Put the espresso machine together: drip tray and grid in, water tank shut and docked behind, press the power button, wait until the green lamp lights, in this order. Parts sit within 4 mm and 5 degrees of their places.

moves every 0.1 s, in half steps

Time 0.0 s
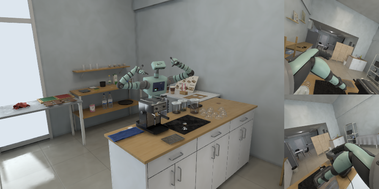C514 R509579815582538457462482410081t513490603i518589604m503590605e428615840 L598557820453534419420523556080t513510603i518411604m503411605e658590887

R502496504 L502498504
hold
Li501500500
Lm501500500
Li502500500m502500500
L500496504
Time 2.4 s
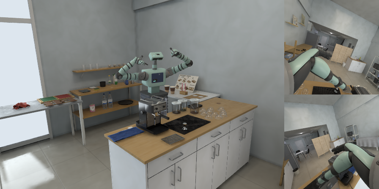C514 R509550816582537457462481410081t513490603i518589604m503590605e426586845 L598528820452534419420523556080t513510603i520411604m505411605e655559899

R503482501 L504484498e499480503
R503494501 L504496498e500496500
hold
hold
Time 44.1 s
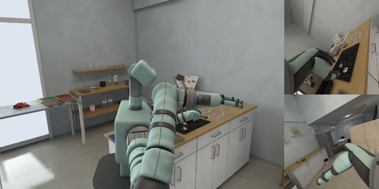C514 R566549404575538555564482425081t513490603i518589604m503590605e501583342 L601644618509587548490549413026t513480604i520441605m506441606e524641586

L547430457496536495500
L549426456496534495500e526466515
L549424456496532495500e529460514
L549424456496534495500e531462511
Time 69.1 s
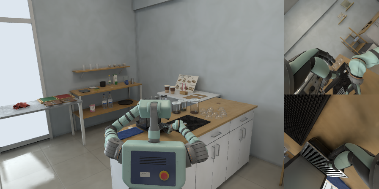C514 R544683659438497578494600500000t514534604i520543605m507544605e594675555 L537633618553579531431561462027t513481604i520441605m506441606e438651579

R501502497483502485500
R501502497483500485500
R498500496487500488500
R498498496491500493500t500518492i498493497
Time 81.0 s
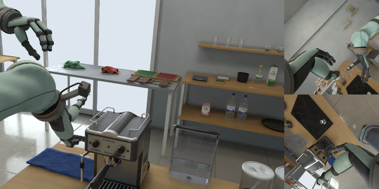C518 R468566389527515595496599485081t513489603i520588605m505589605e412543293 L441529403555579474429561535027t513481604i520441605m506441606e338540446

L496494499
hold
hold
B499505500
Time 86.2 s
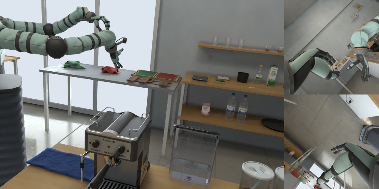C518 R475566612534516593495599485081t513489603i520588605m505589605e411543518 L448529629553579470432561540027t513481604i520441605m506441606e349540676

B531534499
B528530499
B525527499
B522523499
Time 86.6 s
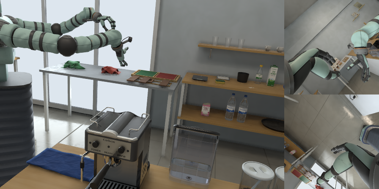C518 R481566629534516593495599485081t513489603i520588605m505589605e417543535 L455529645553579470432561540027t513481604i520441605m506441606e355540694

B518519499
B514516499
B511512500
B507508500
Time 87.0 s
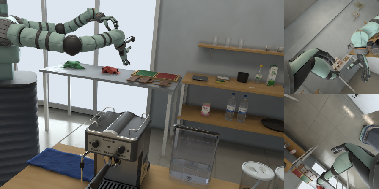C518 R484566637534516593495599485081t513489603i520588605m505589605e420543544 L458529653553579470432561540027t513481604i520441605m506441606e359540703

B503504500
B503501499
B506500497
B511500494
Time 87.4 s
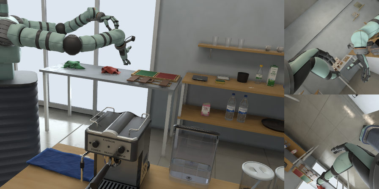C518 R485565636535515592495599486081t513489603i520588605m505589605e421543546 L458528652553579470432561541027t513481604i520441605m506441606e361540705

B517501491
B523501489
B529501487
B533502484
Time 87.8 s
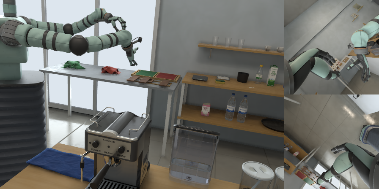C518 R497566635538515591494599486081t513489603i520588605m505589605e429543547 L472529652552579467434561543027t513481604i520441605m506441606e373540707

B537502482
B542502480
B546502478
B549502476
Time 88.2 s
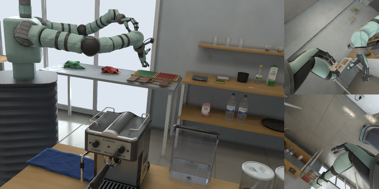C518 R516565631544515588493599486081t513489603i520588605m505589605e442543548 L491529650550579464437561547027t513481604i520441605m506441606e396540711

B552502474
B555503473
B557503473
B559503472
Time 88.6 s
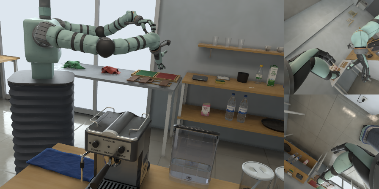C518 R541566625551516584492599487081t513489603i520588605m505589605e459543548 L518529646546579460441561552027t513481604i520441605m506441606e427540714

B560502471
B560502470
B560502471
B560503471
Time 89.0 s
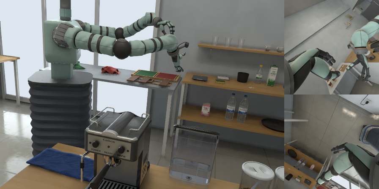C518 R567566615559515579491599488081t513489603i520588605m505589605e478543546 L546529638542579456446561558027t513481604i520441605m506441606e462540715

B559503471
B557502472
B555502473
B553503475
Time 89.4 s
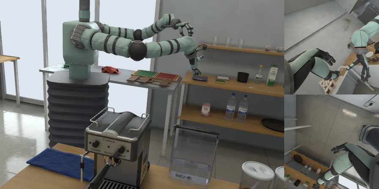C518 R591566604566516574490599488081t513489603i520588605m505589605e496543542 L572529629538579452451561562027t513481604i520441605m506441606e495540713

B550503476
B547502477
B543502479
B538502482
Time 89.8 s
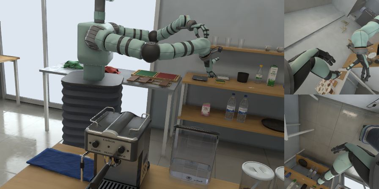C518 R609566593570516569489599489081t513489603i520588605m505589605e510543538 L592529620535579450455561565027t513481604i520441605m506441606e521540709

B534501484
B529501486
B524501488
B519501491
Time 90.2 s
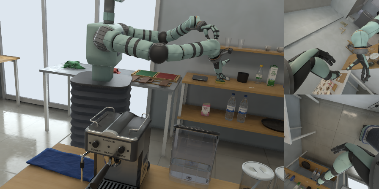C518 R619566586573516566488599490081t513489603i520588605m505589605e519543535 L603529613533579449458561567027t513481604i520441605m506441606e538540705

B513501494
B507501496
hold
hold
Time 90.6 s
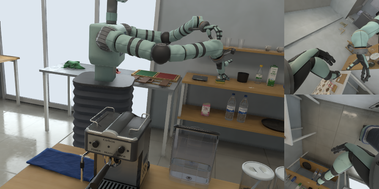C518 R621566585574515566488599490081t513489603i520588605m505589605e522543534 L606529612533579448459561568027t513481604i520441605m506441606e543540704

hold
hold
hold
hold
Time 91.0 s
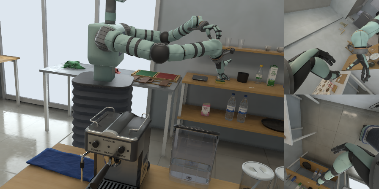C518 R621565585574515566488599490081t513489603i520588605m505589605e522543535 L605529612533579448459561568027t513481604i520441605m506441606e543540704

hold
hold
hold
R485500486493498503500
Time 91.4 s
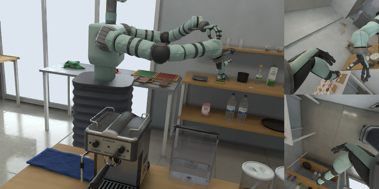C518 R621566585574516566488599489081t513489603i520588605m505589605e522543535 L605529612533579448459561568027t513481604i520441605m506441606e543540704

R477504466488496507500
R468510445480492514500
R457514428473490518500
R453516421469490519500
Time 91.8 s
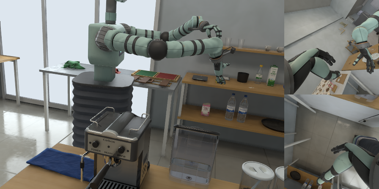C518 R613570571567535565479594472081t513489603i520589605m505589605e518539529 L605529612533579448459561568027t513481604i520441605m506441606e543540704

R453516421469490519500
R453516421469490519500
R453516421469488519500
R453516421468488521500
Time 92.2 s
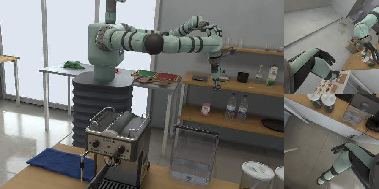C518 R602575553555559560469580449081t513489603i520589605m505589605e513532523 L605529612533579448459561568027t513481604i520441605m506441606e543540704

R453516421468490521500
R454518424469490519500
R454518424469490519500
R455516422468490521500
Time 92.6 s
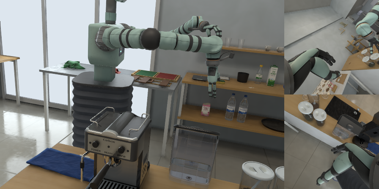C518 R592580535540578547463561430081t513489603i520589605m505589605e510527519 L605529612533579448459561568027t513481604i520441605m506441606e543540704

R454516424468490521500
R454518424469490519500
R452520423469488519500
R454520426469488519500
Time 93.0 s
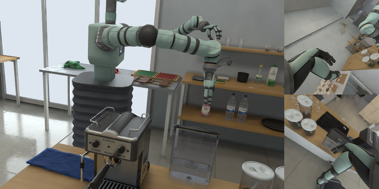C518 R581586516523592530462537415081t513489603i520589605m505589605e506524517 L605529612533579448459561568027t513481604i520441605m506441606e543540704

R454518426469490519500
R454518426468490521500
R454518426469490519500
R455518428469490517500
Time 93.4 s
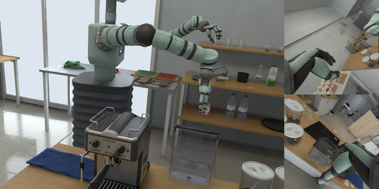C518 R571591498507599509466511407081t513489603i520589605m505589605e504523515 L605529612533579448459561568027t513481604i520441605m506441606e543540704

R458518433471490518500
R469512450478494513500
R479506468486496509500
R489502487
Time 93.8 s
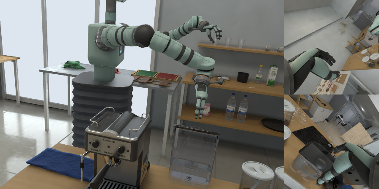C518 R565594487497600495470494405081t513489603i520589605m505589605e502524514 L605529611533579448459561568027t513481604i520441605m506441606e543540704

R494498499
R497496503498500500500
hold
R497498503
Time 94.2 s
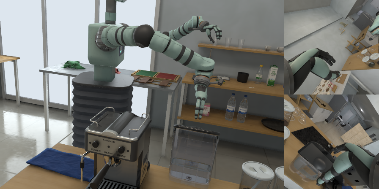C518 R565594487498600494470493405081t513489603i520589605m505589605e502524514 L605529612533579448459561568027t513481604i520441605m506441606e543540704

R498508501
R498520500
R499528498
R498530500
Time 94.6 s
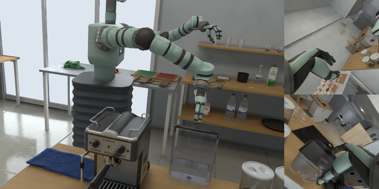C518 R565600486497600494470494405081t513489603i520589605m505589605e503527514 L605529612533579448459561568027t513481604i520441605m506441606e543540703

R498530500500498500500
R499530498
R498528500
R496526501
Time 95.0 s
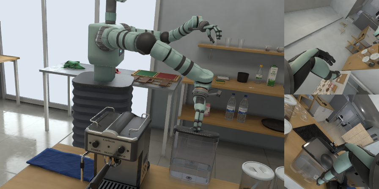C518 R565607486497600494471494405081t513489603i520589605m505589605e505531515 L605529612533579448459561568027t513481604i520441605m506441606e543540704

R498518501500498498500
R498514501
R498514501
R498512501500500500500
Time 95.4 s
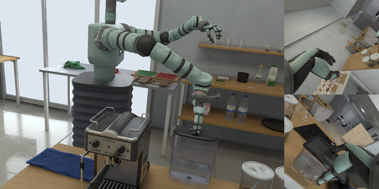C518 R565610486498600493471493404081t513489603i520589605m505591604e505534515 L605529612533579448459561568027t513481604i520441605m506441606e543540703

R498516500m500499501
R498518500m500498502
hold
R497514497m500495503
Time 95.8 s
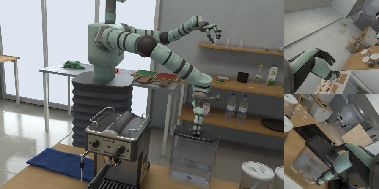C518 R565611486497600491471491405081t513489603i520590604m506595604e506535516 L605529613533579448459561567027t513481604i520441605m506441606e543540703

Rm500493503
Rm500491503
R497510497m500490503
R497498497i500498500m500489503
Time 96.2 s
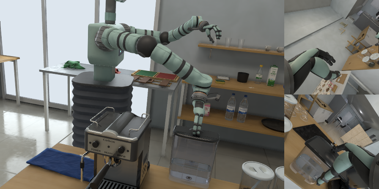C518 R565611486497600491471491405081t513489603i520589604m506593604e507535516 L605529612533579448459561567027t513481604i520441605m506441606e543540703

R497484497m500488503
R496474491502500499500
R491468484496500501500i500503499m500498500
R488476479489500504500m500505499
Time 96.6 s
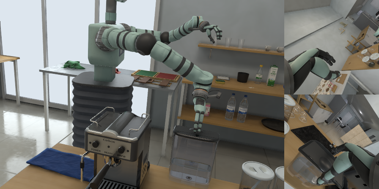C518 R564607482496599490471489405081t513489603i520586605m505584607e505532515 L605529611533579448459561568027t513481604i520441605m506441606e543540703

R488488479487500503500
R493506488491500502500m500505499
R495520495
R498528500498500500500
